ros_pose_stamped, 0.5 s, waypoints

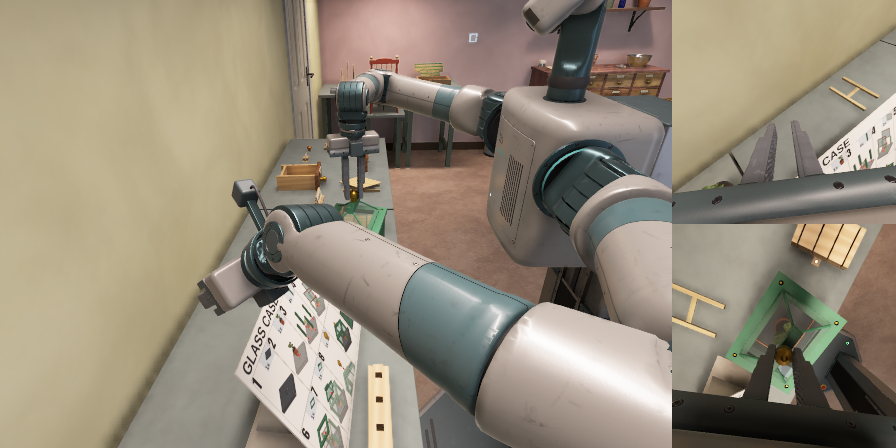R 441 -234 265, 0 0 -100, -97 -24 0, 25. L 637 294 347, 63 -44 -64, -57 -82 0, 22. Base. Camera 414 752 724, 7 -87 -49, -100 -6 -4
right_pose: {position: {x: 0.4409, y: -0.2337, z: 0.2646}, orientation: {x: -0.788, y: 0.615, z: -0.001, w: 0.001}}
right_gripper: {position: 0.0252}
left_pose: {position: {x: 0.6369, y: 0.2940, z: 0.3465}, orientation: {x: 0.865, y: -0.270, z: 0.403, w: 0.127}}
left_gripper: {position: 0.0222}
base: {forward: 0.0000, left: 0.0000, turn_left: 0.000}

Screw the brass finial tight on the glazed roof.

right_pose: {position: {x: 0.4405, y: -0.2342, z: 0.2606}, orientation: {x: -0.725, y: 0.688, z: -0.001, w: 0.001}}
right_gripper: {position: 0.0220}
left_pose: {position: {x: 0.6371, y: 0.2938, z: 0.3465}, orientation: {x: 0.865, y: -0.270, z: 0.403, w: 0.127}}
base: {forward: -0.0001, left: -0.0002, turn_left: 0.000}
